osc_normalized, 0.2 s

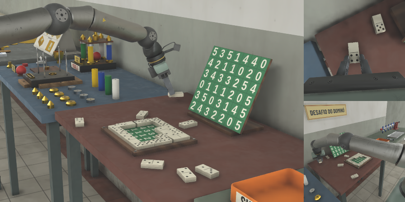R 836 117 45, 38 -15 -91, -37 -93 0, 27. Base. Camera -4 -1277 475, 46 84 -28, 88 -48 0

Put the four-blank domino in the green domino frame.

[-0.134, -0.163, 0.055, 0.000, -0.001, 0.045, 1.00, 0.000, 0.000, 0.000]
